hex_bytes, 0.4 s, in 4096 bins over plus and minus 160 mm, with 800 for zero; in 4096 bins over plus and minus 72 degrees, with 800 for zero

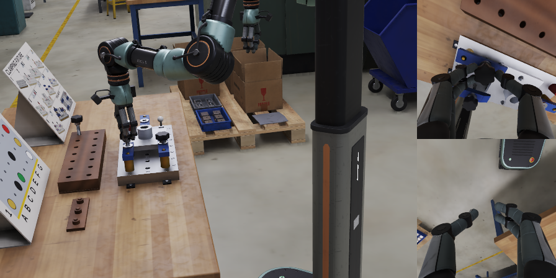R 134 529 2233, 0 100 0, -47 0 -88, 28, tips 0 -23 145, 12 22 146, -12 22 146. L -273 600 1591, 1 100 -1, -44 2 90, 30, tips 0 23 145, 12 -23 146, -12 -23 146. Base. Camera 692, -2 37 93, 100 6 0

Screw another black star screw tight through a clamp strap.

800800800800800800C658008008008008008008008008008017FF8368068038BAE13800800800800800800800800800800800800
